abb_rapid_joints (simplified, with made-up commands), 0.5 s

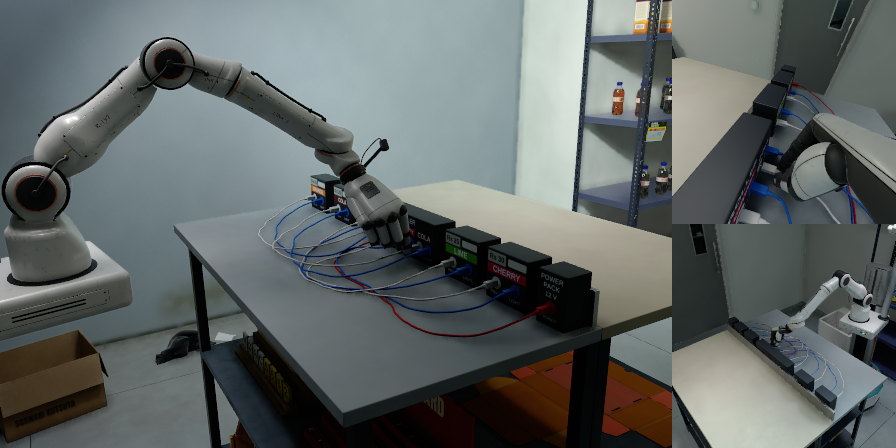R joints 14 44 80 -66 55 117, 756 -308 43, 37 -6 -93, -26 -97 -4, 0, tips 20 56 177, 23 76 179, 9 62 92, -14 58 82, -31 59 74. Torso joints 527. Base. Camera -145 -1286 492, 56 78 -28, 80 -60 -4
MoveAbsJ [14.5,44.2,80.4,-65.8,55.2,116.9], v10, fine, tool0;
g_MoveTo 0.0;
Set_thumb [19.7,56.0,176.6];
Set_index [22.9,76.5,179.3];
Set_middle [9.2,61.8,91.6];
Set_ring [-14.3,58.0,81.6];
Set_little [-30.6,58.5,73.9];
Set_torso [527.5];
Set_base [0.0,0.0,0.0];

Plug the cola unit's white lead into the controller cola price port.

MoveAbsJ [14.0,45.4,77.6,-65.3,56.1,115.6], v30, fine, tool0;
Set_thumb [23.2,76.1,169.3];
Set_index [27.1,52.6,169.9];
Set_middle [9.2,63.8,89.6];
Set_ring [-15.1,61.5,79.0];
Set_little [-30.4,59.1,71.9];
Set_base [-0.1,0.0,0.0];
